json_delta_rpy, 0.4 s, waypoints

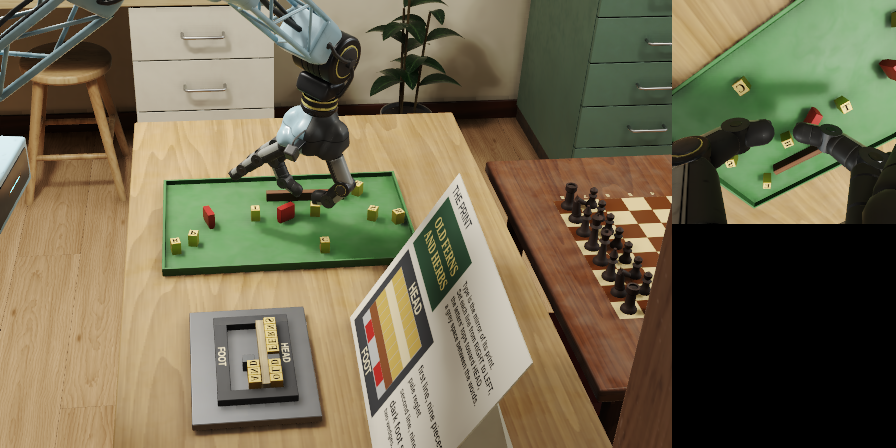R 628 283 85, -10 5 -99, -90 42 11, 18, tips 0 -22 158, 30 125 157, 0 19 161, -30 125 157. Camera 698 -1245 1030, -1 84 -55, 100 3 3

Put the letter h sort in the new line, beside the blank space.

{"arm": {"position": {"x": 10.6, "y": 67.4, "z": -20.5}, "rotation": {"roll": -0.2, "pitch": -0.7, "yaw": 25.7}, "thumb": {"thumb_x": 0.0, "thumb_y": 0.1, "thumb_z": 0.0}, "index": {"index_x": 0.0, "index_y": 0.0, "index_z": -0.1}, "middle": {"middle_x": 0.0, "middle_y": -0.1, "middle_z": 0.1}, "ring": {"ring_x": 0.0, "ring_y": 0.1, "ring_z": -0.1}}}
